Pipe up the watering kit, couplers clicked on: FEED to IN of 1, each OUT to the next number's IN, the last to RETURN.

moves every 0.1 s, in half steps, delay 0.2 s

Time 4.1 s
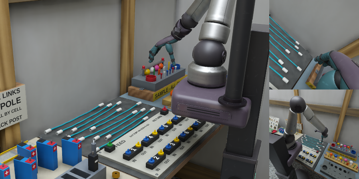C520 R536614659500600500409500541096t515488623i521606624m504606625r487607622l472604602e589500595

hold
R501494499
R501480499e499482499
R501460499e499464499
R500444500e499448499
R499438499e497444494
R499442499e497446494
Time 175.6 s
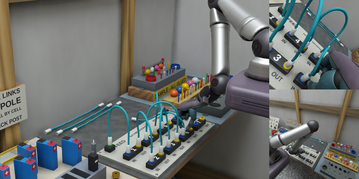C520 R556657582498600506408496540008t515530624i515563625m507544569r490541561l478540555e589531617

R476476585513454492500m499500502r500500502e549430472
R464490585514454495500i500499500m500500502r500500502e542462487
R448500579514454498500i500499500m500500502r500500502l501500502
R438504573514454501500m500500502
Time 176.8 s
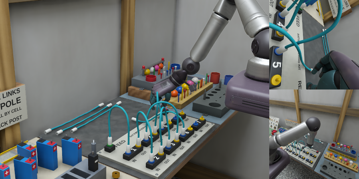C520 R528654617485594530407497463011t515528624i515566625m506543574r490540566l478539559e603527618

R417528528526462515500e593698542
R424536521527464518500
R447544518527468518500
R470546507524472515500
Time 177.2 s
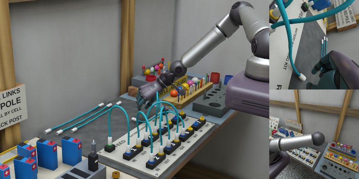C520 R513658622470588537419497441011t515528624i515566625m506543574r490540566l478539559e614550626

R488536499516482509500
hold
hold
R500500497
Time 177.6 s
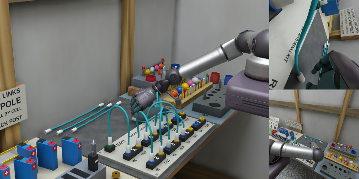C520 R507665625458580542429500430011t515528624i515566625m506543574r490540566l478539559e624579625

hold
hold
R501504498505502504500e493492502
R503510492508502509500e497500500
R504516491512504511500e521542488
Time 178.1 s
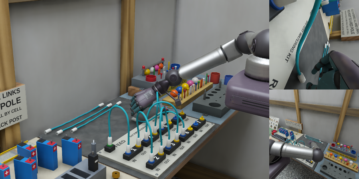C520 R507666625457580543429500429011t515528624i515566625m506543574r490540566l478539559e624580625

R504516491513506512500e546586472
R504516495513508512500e554610461
R501520498510506510500e536588465
R500528500e514554478
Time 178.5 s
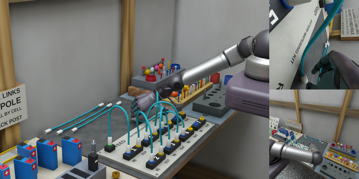C520 R507668624454574549427500431011t515528624i515566625m506543574r490540566l478539559e627585624

R500528500e500524490
R501524498e495512496
Re497506498
hold
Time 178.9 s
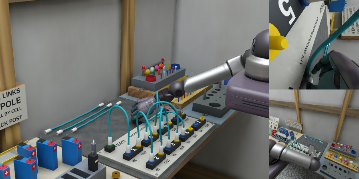C520 R507673624452571552426500433011t515528624i515566625m506543574r490540566l478539559e631597619

hold
hold
R501500498t500504500i500496500
hold
Rt500504500i500496500
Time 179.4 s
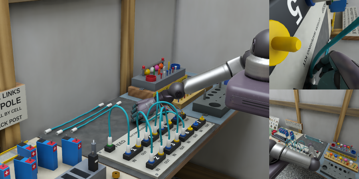C520 R507674624452571552426500433011t515528624i515566625m506543574r490540566l478539559e630598619

Rt500503500i500496500
Rt500503500i500496500
Rt500499500i500499500
Rt501505498i501495498m500500499r500500499
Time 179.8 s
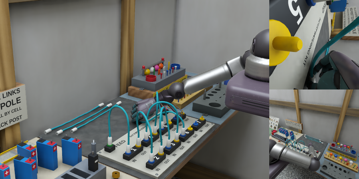C520 R507674624452571552426500433005t515532624i515561626m506543574r490540566l478539559e630598619

Rt501511496i502490496m500500497r500500497l501501498
R501496498500498500500t501514496i502487496
R501488496492496497500t501509498i501492498m500500497r500500497l501501497
R502474497488496493500t500504499i500496499m500500497r500500497
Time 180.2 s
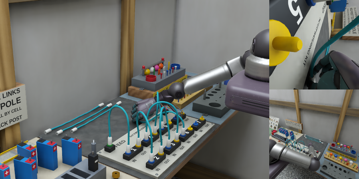C520 R507674624452571552426500433003t515533624i516560625m506543572r490540564l479539558e630598619

R503458500482496491500t501504499m500500497l500500498
R503448500478498489500m500500497r500500497l500500498
R503440502480498487500m500500497l500500498
R506430502476500485500t501507498i501493498m500500497r500501498l500501498
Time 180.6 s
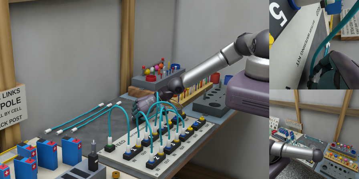C520 R507670623454576545428497431004t515533624i516560625m507544569r490540561l479540555e623582625

R512410497470500483500t500506498i501495498m500500497r500501498l500501498
R518392493466502479500t500505499m500501498
R521382488462504474500t500506498i501494498r500501499
R524382485463506472500t501508498i501493498m500501499r500501499l500501499
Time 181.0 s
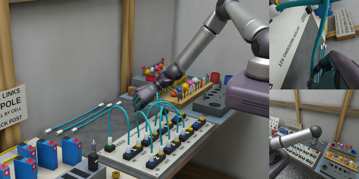C520 R509655623462587530427492432004t515533624i516560625m507544565r490541558l478541553e593536620

R529386482463508472500t501510497i501491497m500500499
R535390474463510472500t501510497i501490497r499501499
R541396468463514472500t501512496i502488496m500500499l500500499e490420430
R548408459465516474500r500501499
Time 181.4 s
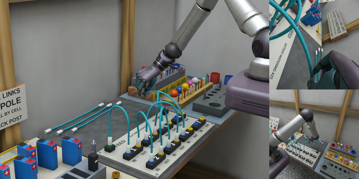C520 R514636619477597512423489437003t515534624i516560625m507545564r490542557l478542552e583514604

R557426448466518475500i502488496
R566458442465520476500
R570502443465520476500
R568546456467522478500t502511497i502489496m500500499
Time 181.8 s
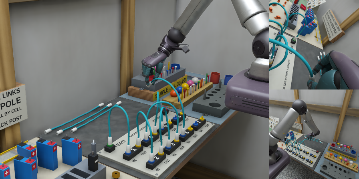C520 R522623612490599495417489446003t515534623i516560625m507545563r490543556l478542551e583505596

R561580476468524479500t501506498i501493498
R550600493468526479500t501504499i501495499m499500500e486574562
R545608504470526480500m500500501r500500501l501500501e487590570
R537608510469528482500m500500502
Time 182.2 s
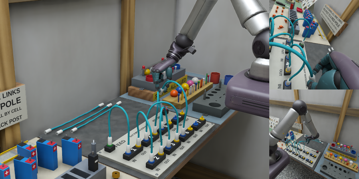C520 R534631604501597476409491460004t515533624i516560625m507545562r490543556l478542551e583505596

R533600512470528483500r500499501
R529586512472528484500
R523566510475526486500
R515544506480522490500
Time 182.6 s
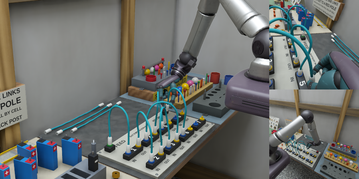C520 R540649606507590458403496477004t515533624i516560625m507545564r490542557l478542552e581521608

R509522504489514494500
hold
hold
hold
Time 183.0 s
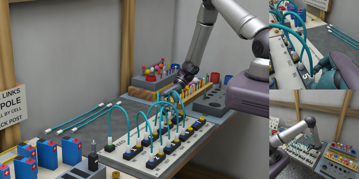C520 R542656606506585447401500488004t515533624i516560625m507545564r490542557l478542552e580532613

R502504497
R502510494
R502516494
R502516497503500500500
R502510497515500504500e512496504
